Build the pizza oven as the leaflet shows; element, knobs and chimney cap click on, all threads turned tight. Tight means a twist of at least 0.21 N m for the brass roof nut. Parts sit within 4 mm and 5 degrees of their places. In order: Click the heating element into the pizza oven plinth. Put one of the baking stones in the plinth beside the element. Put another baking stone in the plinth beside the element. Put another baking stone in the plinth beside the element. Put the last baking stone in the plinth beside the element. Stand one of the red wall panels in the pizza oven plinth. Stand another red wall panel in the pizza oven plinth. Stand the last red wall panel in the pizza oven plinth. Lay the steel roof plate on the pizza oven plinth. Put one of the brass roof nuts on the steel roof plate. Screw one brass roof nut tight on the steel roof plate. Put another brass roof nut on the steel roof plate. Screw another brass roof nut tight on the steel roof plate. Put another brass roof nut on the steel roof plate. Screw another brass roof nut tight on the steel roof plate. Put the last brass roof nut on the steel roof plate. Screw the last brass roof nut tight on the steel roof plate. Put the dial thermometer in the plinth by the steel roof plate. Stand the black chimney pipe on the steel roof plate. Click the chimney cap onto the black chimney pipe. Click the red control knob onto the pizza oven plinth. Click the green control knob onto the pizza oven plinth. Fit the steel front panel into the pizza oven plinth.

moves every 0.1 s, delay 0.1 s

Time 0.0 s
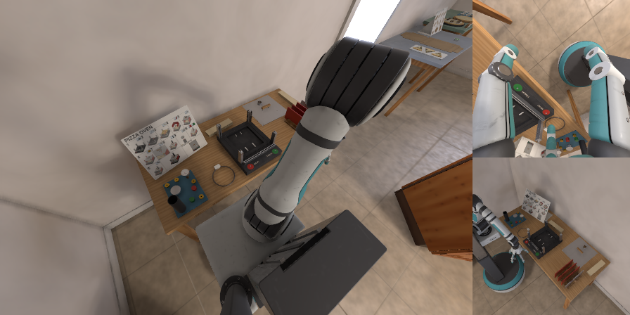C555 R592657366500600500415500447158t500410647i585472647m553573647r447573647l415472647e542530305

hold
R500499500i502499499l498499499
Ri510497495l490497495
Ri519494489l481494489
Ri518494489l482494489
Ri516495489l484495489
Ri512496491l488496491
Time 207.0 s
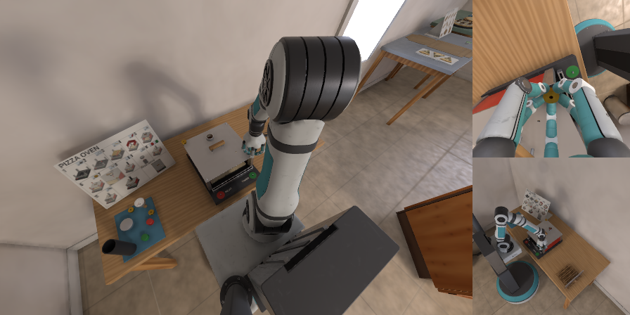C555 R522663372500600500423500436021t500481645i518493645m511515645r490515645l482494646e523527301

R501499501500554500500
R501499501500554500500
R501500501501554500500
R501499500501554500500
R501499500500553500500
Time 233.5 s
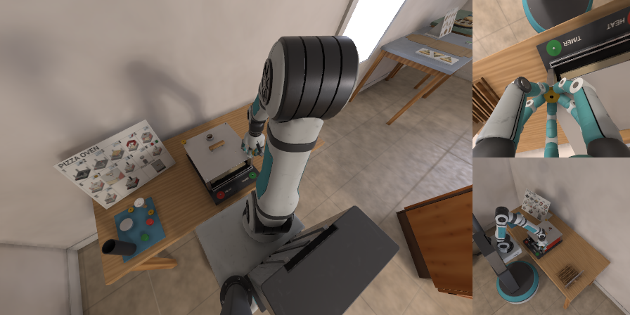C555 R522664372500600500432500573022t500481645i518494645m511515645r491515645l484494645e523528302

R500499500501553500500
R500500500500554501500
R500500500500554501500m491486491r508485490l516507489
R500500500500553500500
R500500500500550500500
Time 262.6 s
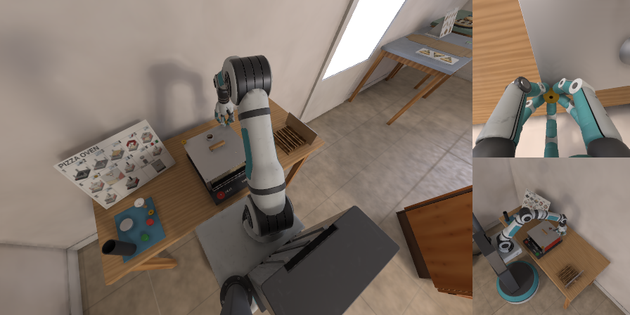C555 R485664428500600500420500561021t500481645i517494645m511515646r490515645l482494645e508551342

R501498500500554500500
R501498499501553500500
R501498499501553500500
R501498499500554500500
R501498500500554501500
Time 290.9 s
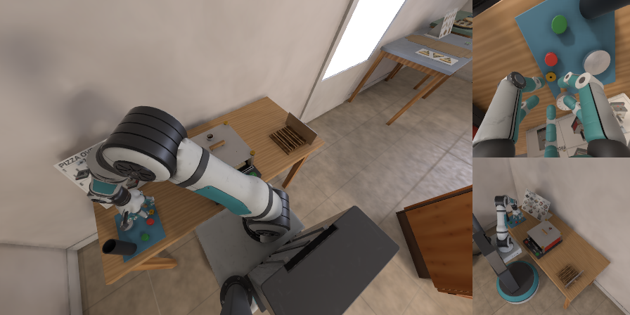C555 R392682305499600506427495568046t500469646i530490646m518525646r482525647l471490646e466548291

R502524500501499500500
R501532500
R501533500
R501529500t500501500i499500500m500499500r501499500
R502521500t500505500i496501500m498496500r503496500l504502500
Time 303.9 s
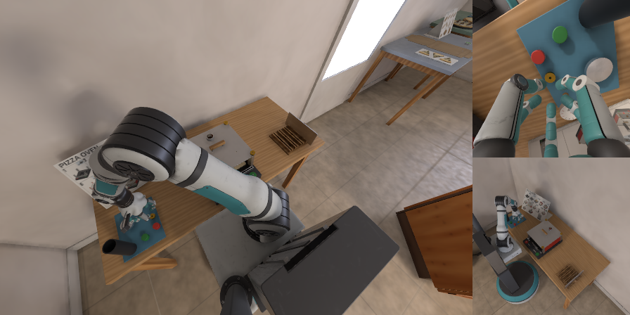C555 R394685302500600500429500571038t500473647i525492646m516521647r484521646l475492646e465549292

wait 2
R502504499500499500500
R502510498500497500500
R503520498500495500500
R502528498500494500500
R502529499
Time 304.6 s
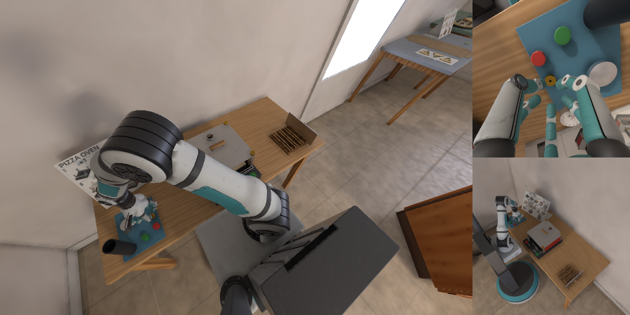C555 R394690302500600500426500568038t500473647i525492646m516521647r484521646l474492646e462551292

R501524500t500502500i499500500m499499500r501499500l501500500
R501517500t500505500i496501500m497496500r503497500l504501500
R501511500t500505500r503496500
R502505500t500505500i496501500m497496500l504502500
Rt500504500i496502500m497496500r503496500l504502500
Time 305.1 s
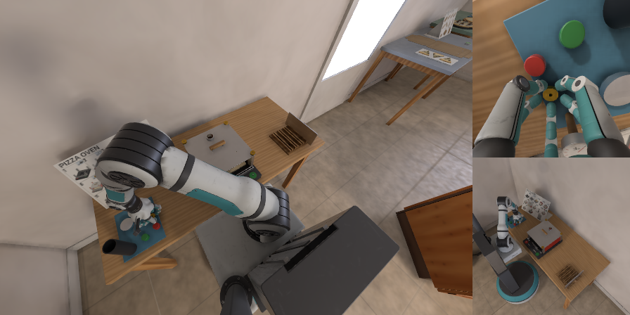C555 R394702302500600500424500565031t500477647i523493646m514519647r486519646l477492646e456558293

Rt500501500i499500500m499499500r500499500l501500500
Rt500504498i494502497m496495497r504495497l506502497
R501497499t500509495i488504493m492490493r507490493l511503494
R501492499t500513493i483506490m489485490r511485490l517505491
R501485500l515505492
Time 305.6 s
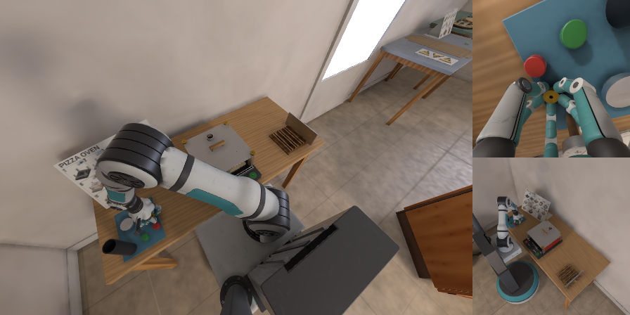C555 R395702302500600500424500565023t500481646i519494645m511515646r488516646l481494645e456558293

R501473500i485505492m491487491
R503462501500499500500
R510458504500493500500i486506492l514504492
R519460508500485500500r510488492
R530464513500474500500
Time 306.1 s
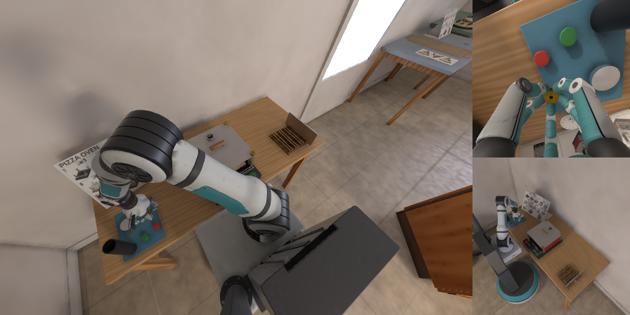C555 R396687302500600500422500562021t500481646i518493645m511515645r488515645l482495645e465549292

R539468518500465500500
R540472518501460499500
R538474517501458499500
R535476516500458499500
R534477515500458500500
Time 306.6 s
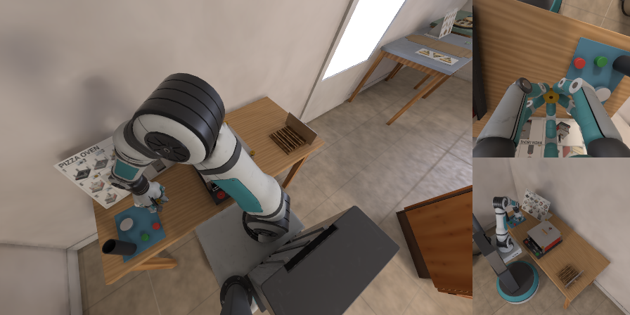C555 R414671311499600500400499503021t500481646i518493645m511515645r488515645l482495645e484536293

R533478515500458500500
R532478515501458499500
R531478515501458499500
R532478514500458500500i486507492r511488491l515503492
R532478514500458500500
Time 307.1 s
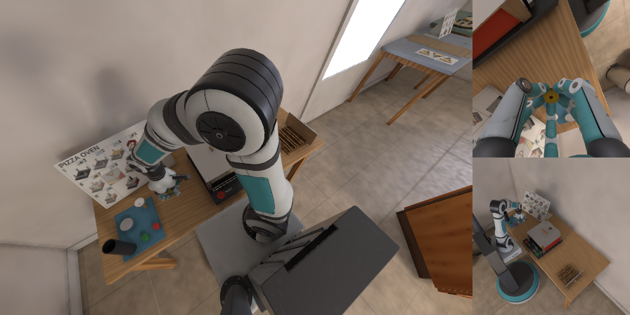C555 R431659319500600500427500432021t500481646i518493645m511515645r488515645l482495645e503528291

R533477515501458499500
R533476515501458499500
R534477516500458500500
R536480517500459500500
R538485517501460499500
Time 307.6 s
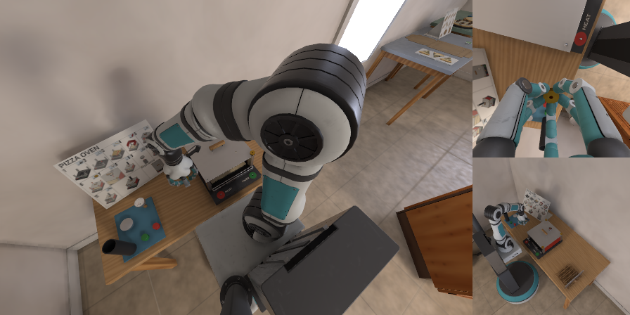C555 R449647327499600500495500400021t500481646i518494645m511515645r489515645l482494645e521526285

R536500516501465499500
R531516515500472500500
R521523510500483500500
R510521505500492499500
R504513502
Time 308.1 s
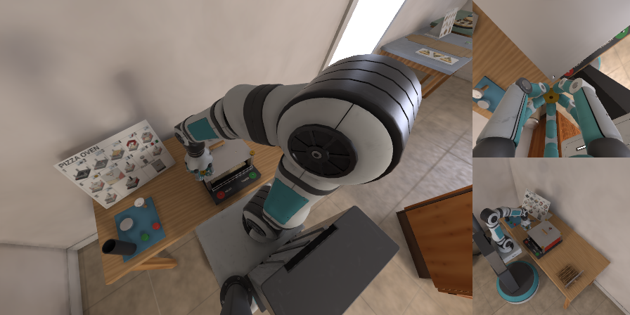C555 R465649334499600500549500413021t500481646i518494645m511515645r489515645l482494645e526526280

R501505501
R501501500
hold
hold
hold
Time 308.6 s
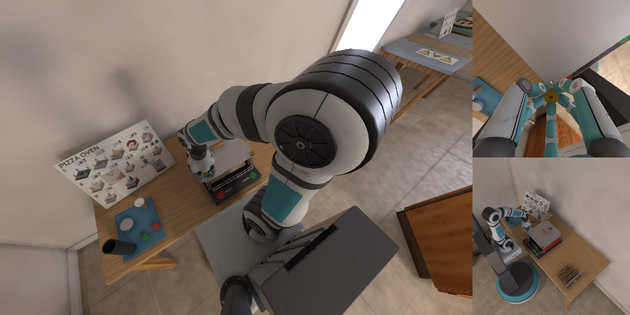C555 R466653335500600500551500414021t500481646i518494645m511515645r489515645l482494645e524525283

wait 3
R501506500
R501514500501500501500
R500518501
R501517501i486508492m491488492
R501512500
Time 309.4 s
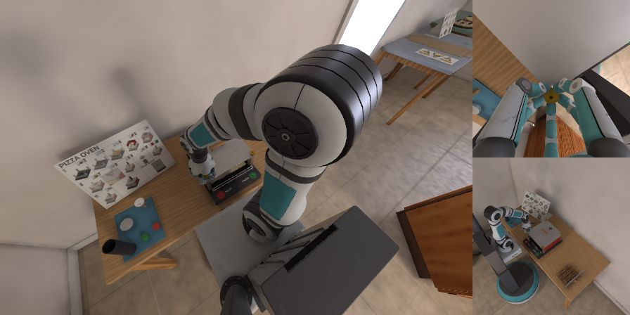C555 R466659335500600500551501414021t500481646i518494645m511515645r489515645l482494645e521526285

R501507500
R501505500
R502504500
R501502500
hold
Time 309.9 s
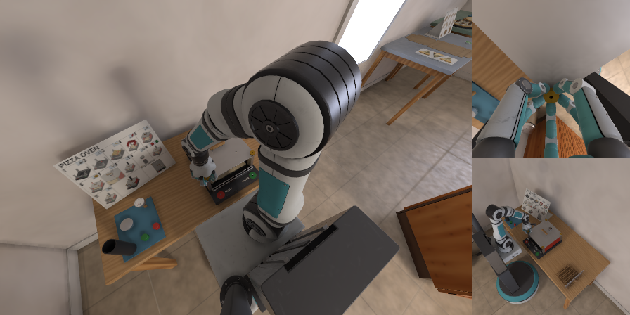C555 R466663335499600501551501414022t500482646i518494645m510515645r488516645l482494645e518526288

hold
R501500501500522500500t500513493i484507490m490485490r513486490l517504490
R501500501500543500500i483508490
R501500500500552500500r513485489
R501500500500553501500
R501500500499553501500
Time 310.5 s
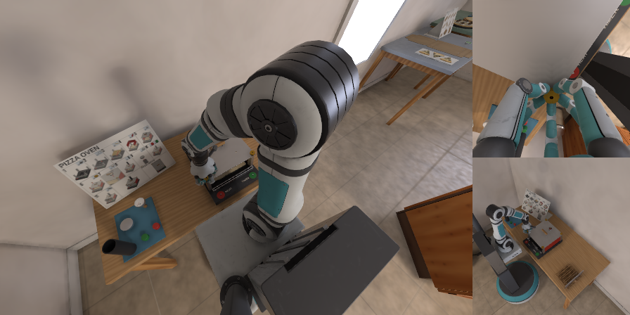C555 R466663335500600501513501401021t500482645i518494645m511515646r489516645l482495645e517526289

R501500500499553500500t500512494i484508490r512486490l516503491
R501500500500553500500
R501500500500553500500
R501500500500553501500
R501500501500553500500t500511494i485508491m490487491r511487491l515502491
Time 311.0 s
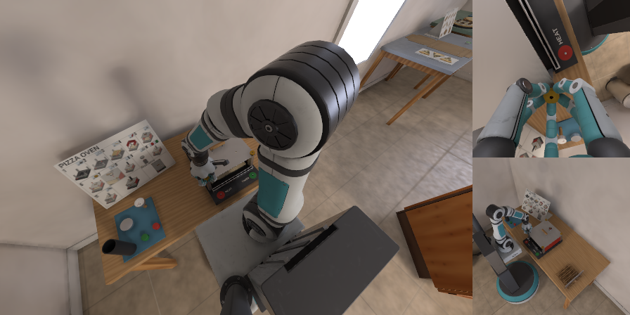C555 R466663335500600500418500442021t500482646i518494645m511515645r489516645l482495645e517526289

R501500501500552500500i486508492m490488492r511488492l515502492
R501500500500552501500t500510494l514502492
R501500501500553501500r510488492l514502493
R501500501499553501500m491488492
R501500501499553500500t500511494i485508491m490487491r511487491l515502492
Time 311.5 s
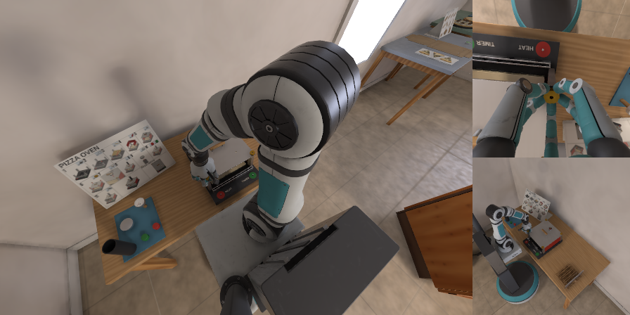C555 R466663335500600501406499535022t500482645i518494646m511515646r489516646l483495645e517526289

R501500501500553500500t500512494i484508490m489486490r512486490l516503491
R501500501500553500500i483508490m489485490l517503491
R501500501500553500500
R501500501500553500500i484508490m489486490l516503491
R501500501500552501500
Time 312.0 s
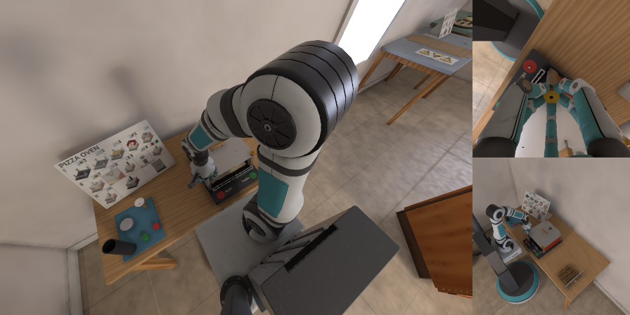C555 R466663335500600500478500598021t500482646i518494646m511515646r489515646l483495645e517526289

R501500501500552501500t500511494i486508491m490488491r510488491l514502492
R501500501500553500500
R501500501500553500500t500510495i486508492m490489492r510489492
R501500501500553500500t500511494i486508491
R501499501500553500500i485508491m490488492r511488491l515502492
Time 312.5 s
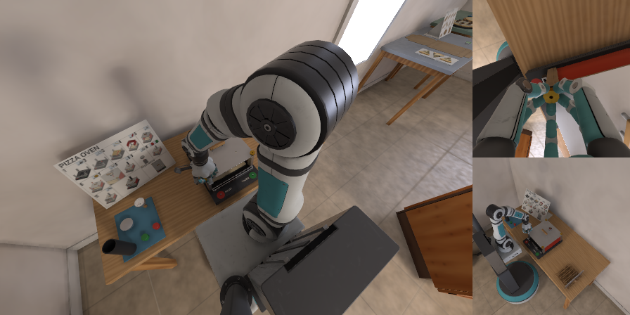C555 R466664335500600500568500573021t500481646i518494645m511515645r489515645l482494645e517526289

R501499501500553500500
R501500501500553501500t500510494i487507492m492489492r510489492l514502492
R501500501500552501500t500505498i494503497m496495497r505495497l506501497
R501499501500552500500t500499500i500500501m500499500r500499500l500500501
R501499501500539500500i501500500m500501500r500501500l499500500
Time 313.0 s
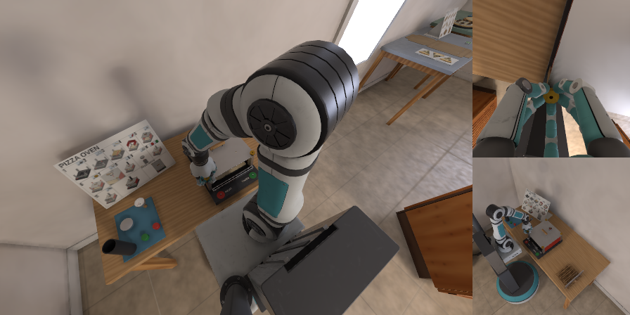C555 R466664335499600500599501484022t500481646i518494645m511515646r489516646l482494645e517526289

R501499500500518500500t500499500m500501500
R501500500500505500500t500499500i501500499m500501499r500500499l500499499
Rt500498499i502500499m501501499r499501499l499499499
Rt500498500i503500500m501502500r498502500l498498500
R501499500500491500500t500498500m501502500r498502500l498498500
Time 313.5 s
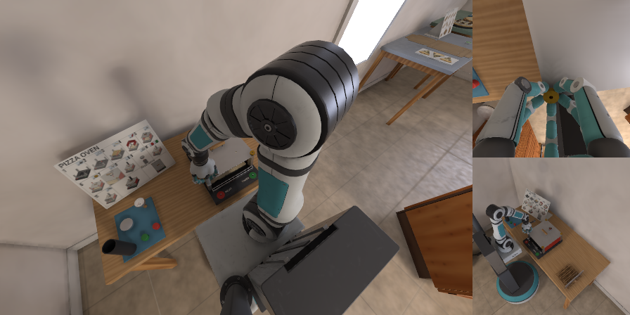C555 R466663335500600500586500450026t500479646i520493645m512517646r488518646l480494645e517526289

R501499500500471500500i501500500m501502500r499501500l499499500
R501499500500454500500t500498501i501499501m501502501l499500501
R502499500500447500500m502502501r499501501l499500501
R502499500500447500500i501499501
R501499500500447500500t500499500l499500500
